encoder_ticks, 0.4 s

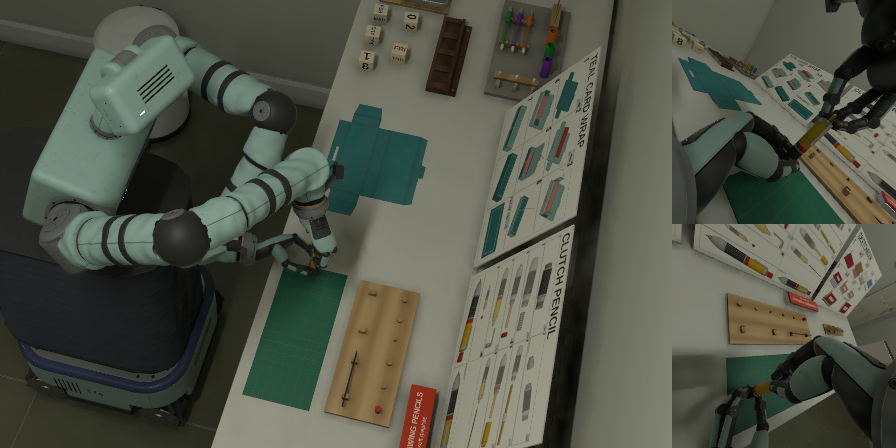R joints 146 46 -112 96 -107 104 -95, 559 -94 117, -17 8 -98, 62 -76 -17, 0, tips 13 32 104, 18 42 105, 3 47 105. L joints 126 8 -110 103 97 -147 -76, 540 -87 46, 89 -43 -17, -43 -90 0, 10, tips 12 -28 104, 17 -50 105, 3 -50 104. Torso joints 93. Base. Camera 791 -1051 1777, -11 52 -84, 97 24 2
3713,2569,769,3139,833,3229,968,0,13,32,104,18,42,105,3,47,105,3485,2139,793,3222,3154,372,1178,10,12,-28,104,17,-50,105,3,-50,104,93,0,0,2048

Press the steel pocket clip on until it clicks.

3708,2568,769,3145,832,3225,975,9,13,26,105,18,53,106,3,54,105,3486,2140,795,3222,3153,372,1176,0,13,-49,96,17,-35,99,4,-43,101,93,0,0,2048
